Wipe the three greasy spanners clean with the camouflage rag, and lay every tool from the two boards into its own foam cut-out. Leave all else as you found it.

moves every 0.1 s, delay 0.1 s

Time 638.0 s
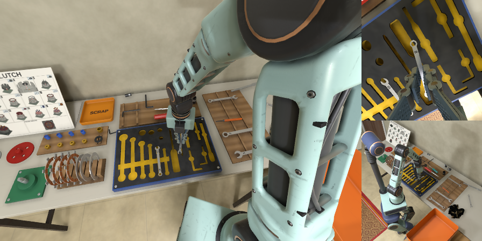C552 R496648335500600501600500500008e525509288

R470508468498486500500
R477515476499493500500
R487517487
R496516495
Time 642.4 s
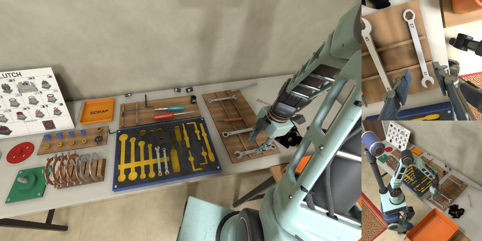C552 R579647334500600499523500403048e550508288

hold
hold
R504507501500500500478
R508514501
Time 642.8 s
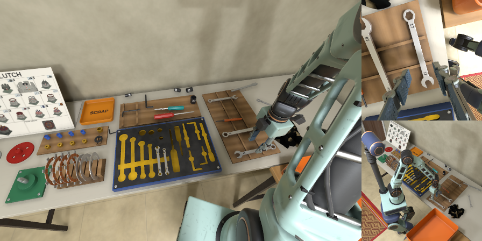C552 R579647334500600500523500403048e551508289

R511521502
R512524502501501500500
R509523501
R505519501
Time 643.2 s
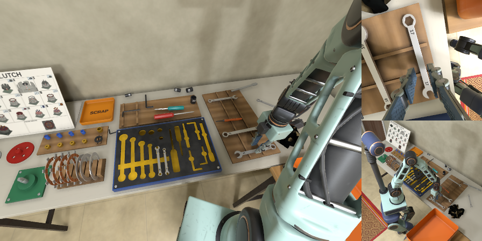C552 R584656335500600500523500403026e556513297

R502512501
R501508500500500500481
R500503500
hold
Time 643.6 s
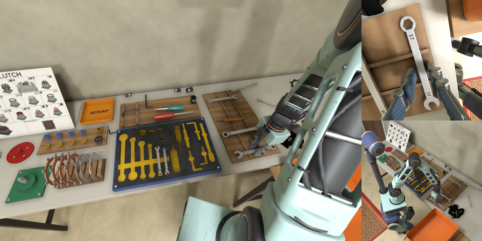C552 R585661335500600500522500403023e558515300

hold
hold
hold
R500498500
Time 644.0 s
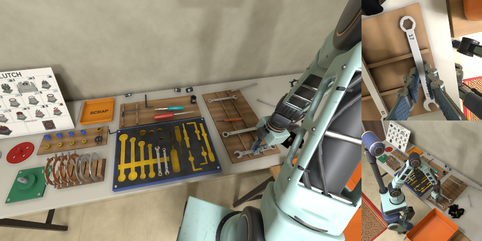C552 R584661335500600500522500403014e558515300

R500492500
R499484500
R495474499500499500500
R489467499500498500500
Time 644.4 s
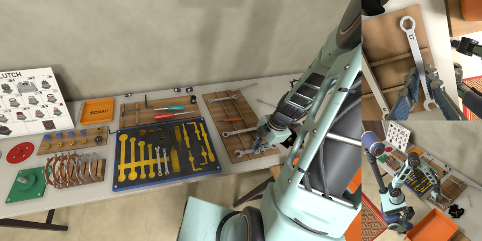C552 R584657335500600500523500403014e555512295

R476474499500496500500
R461488498499492500500
R449496497499487500500
R443499497500483500500
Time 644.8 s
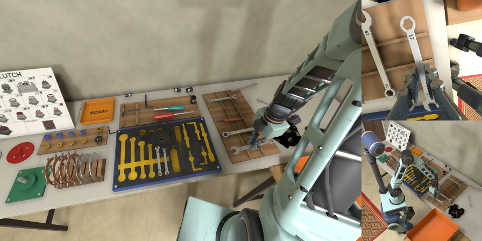C552 R571648334500600500532500405014e547507287

R440500496500479500500
R440500497500478501500
R440499497500478501500
R441499496500478501500
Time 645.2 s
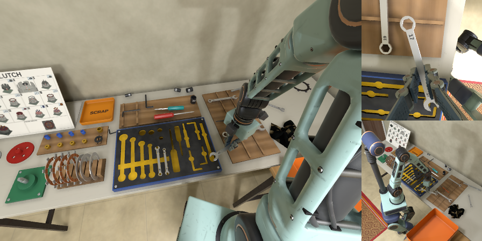C552 R545648333501600500560499420014e538505283

R440499496500477501500
R440500497499477501500
R440500497499478501500
R440500497500478501500
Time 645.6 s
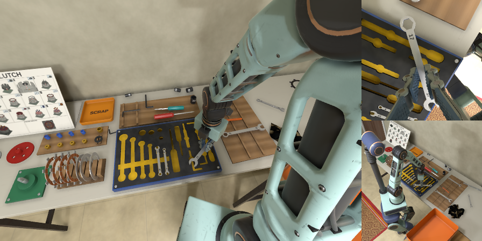C552 R519648331501600500583499445014e530506283

R440499497500477501500
R440499496500477501500
R439500496500477501500
R440500496500478501500
